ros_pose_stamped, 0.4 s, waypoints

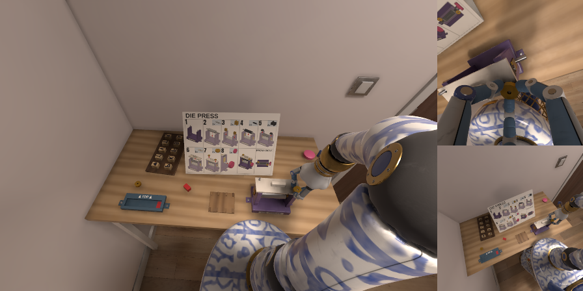R 320 -109 167, 4 13 -99, -83 -55 -11, 22, tips 0 -20 147, 16 9 145, -17 8 146. Base. Camera 18 156 744, 65 4 -76, 7 -100 0
pose: {position: {x: 0.3197, y: -0.1089, z: 0.1675}, orientation: {x: -0.882, y: 0.467, z: 0.012, w: 0.067}}
gripper: {position: 0.0223}
thumb: {thumb_x: 0.0000, thumb_y: -0.0199, thumb_z: 0.1468}
index: {index_x: 0.0162, index_y: 0.0087, index_z: 0.1453}
middle: {middle_x: -0.0173, middle_y: 0.0084, middle_z: 0.1464}
base: {forward: 0.0000, left: 0.0000, turn_left: 0.000}

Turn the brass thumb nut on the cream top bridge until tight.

pose: {position: {x: 0.3190, y: -0.1081, z: 0.1681}, orientation: {x: -0.609, y: 0.790, z: 0.043, w: 0.055}}
gripper: {position: 0.0074}
thumb: {thumb_x: 0.0000, thumb_y: -0.0079, thumb_z: 0.1408}
index: {index_x: 0.0034, index_y: 0.0048, index_z: 0.1402}
middle: {middle_x: -0.0055, middle_y: 0.0010, middle_z: 0.1408}
base: {forward: 0.0000, left: -0.0001, turn_left: 0.000}
